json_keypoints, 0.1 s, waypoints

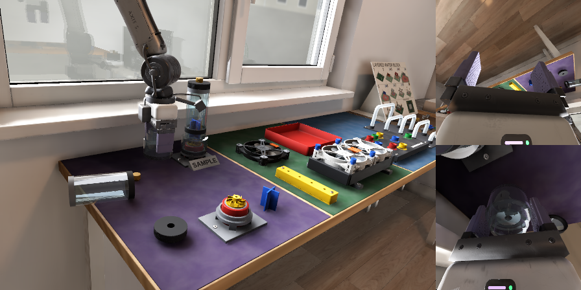R 33 -369 74, 0 0 -100, 81 58 0, 71. L 521 164 284, 0 0 -100, 0 -100 0, 94. Base. Camera 752 -178 360, -93 -6 -36, -10 99 10
{"right": {"points": [32.3, -368.5, 193.9, -4.4, -395.8, 73.9, 69.7, -342.4, 73.8]}, "left": {"points": [521.4, 163.7, 403.5, 521.4, 106.7, 283.5, 521.4, 220.7, 283.5]}, "base": [0.0, 0.0, 0.000]}

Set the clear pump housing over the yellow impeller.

{"right": {"points": [67.2, -331.5, 218.5, 44.4, -368.1, 98.7, 89.2, -295.5, 98.4]}, "left": {"points": [521.7, 164.3, 403.7, 521.7, 107.4, 283.7, 521.7, 221.4, 283.7]}, "base": [0.1, -0.1, 0.001]}
